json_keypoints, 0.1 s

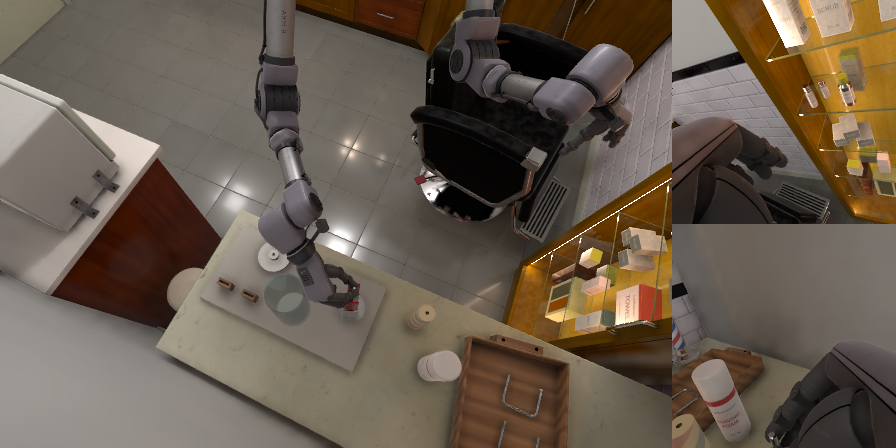R 658 -298 231, 26 69 -67, 94 -35 0, 3, tips 15 36 125, 21 53 126, 5 53 126, -11 40 66, -27 38 59. L 557 285 379, 11 -5 -99, -5 -100 5, 96, tips 15 12 123, 26 -105 124, 5 -106 125, -16 -106 122, -40 -102 103. Base. Camera 829 -397 1054, -37 13 -92, 33 94 0
{"right": {"points": [627.1, -381.4, 311.2, 647.1, -294.1, 230.6, 668.3, -301.9, 230.5], "thumb": [14.9, 35.6, 124.7], "index": [21.0, 53.3, 125.6], "middle": [5.0, 53.0, 125.7], "ring": [-11.3, 39.8, 65.7], "little": [-27.1, 37.9, 59.1]}, "left": {"points": [543.0, 291.3, 497.8, 553.9, 227.2, 381.5, 559.4, 342.9, 376.0], "thumb": [15.0, 12.0, 123.1], "index": [25.9, -105.4, 124.4], "middle": [5.0, -106.2, 125.3], "ring": [-16.1, -106.4, 121.7], "little": [-39.7, -102.0, 103.2]}, "base": [0.0, 0.0, 0.000]}

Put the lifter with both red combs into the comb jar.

{"right": {"points": [626.2, -383.4, 311.7, 647.5, -296.6, 231.0, 666.2, -303.5, 231.0], "thumb": [15.8, 46.9, 120.6], "index": [21.0, 50.3, 123.5], "middle": [5.0, 49.4, 122.6], "ring": [-11.3, 39.8, 62.7], "little": [-27.1, 37.9, 57.1]}, "left": {"points": [543.0, 291.3, 497.8, 553.9, 227.2, 381.5, 559.4, 343.0, 376.1]}, "base": [0.2, -0.1, 0.000]}
